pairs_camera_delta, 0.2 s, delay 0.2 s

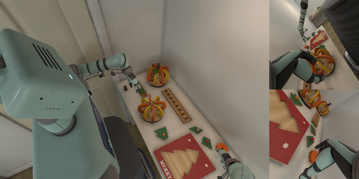R 453 363 770, 32 55 77, -12 -79 61, 60, tips 13 -11 103, 13 88 104, 5 37 62. L 0 -6 923, 11 60 79, -71 -51 49, 42, tips 12 -12 104, 20 -66 106, 5 -66 106. Base. Camera 936, -10 -59 -80

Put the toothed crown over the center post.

R: position x=-1 y=-14 z=+11 rotation rx=+1.2 ry=+4.6 rz=-4.0 grip=-4 thumb thumb_x=+0 thumb_y=+5 thumb_z=+1 index index_x=+0 index_y=-1 index_z=+0 middle middle_x=+0 middle_y=+0 middle_z=+0 | L: position x=+0 y=+0 z=+1 grip=+1 thumb thumb_x=+0 thumb_y=+0 thumb_z=+0 index index_x=+0 index_y=-1 index_z=+0 middle middle_x=+0 middle_y=+0 middle_z=+0 | base forward=+0 left=+0 turn_left=+0.0
